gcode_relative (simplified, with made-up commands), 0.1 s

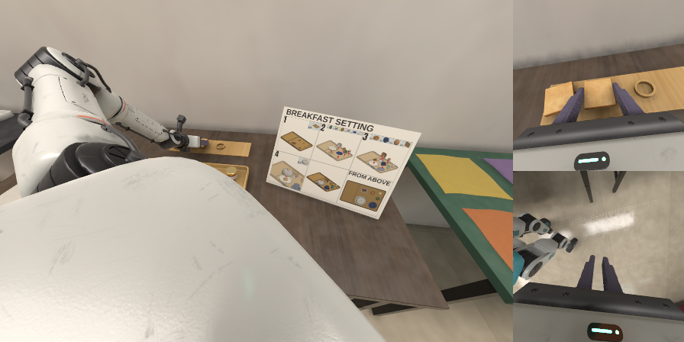R 289 -391 1009, 0 0 -100, 44 -90 0, 18. L 292 808 849, 53 58 -62, 74 -67 0, 70. Base. Head 54 46. Camera 117 65 1368, 41 57 -72, 81 -58 0

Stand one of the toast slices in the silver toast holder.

T2 G91 G1 X-0.5 Y0.2 Z0.1 A0.0 B0.0 C0.0 S67.8
